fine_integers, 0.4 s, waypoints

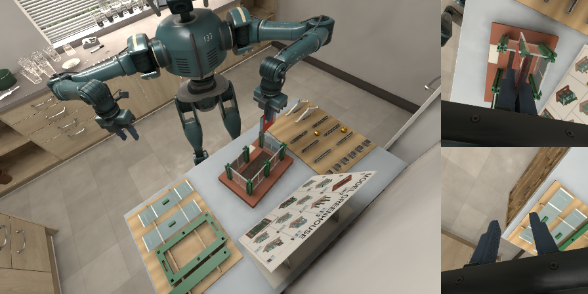R 369 -329 1093, 1 1 -100, 34 94 1, 40. L 433 196 1055, -1 1 -100, 87 49 0, 2. Base. Camera 930 -43 1641, -59 4 -81, 25 96 -13
36904,-32850,109278,5389,30894,110,4050,43297,19586,105533,-15784,-27063,-35,222,0,0,0

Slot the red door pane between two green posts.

36893,-32829,109262,5389,30898,123,4050,43521,13928,104900,-15428,-27267,-33,22,-12,-17,0
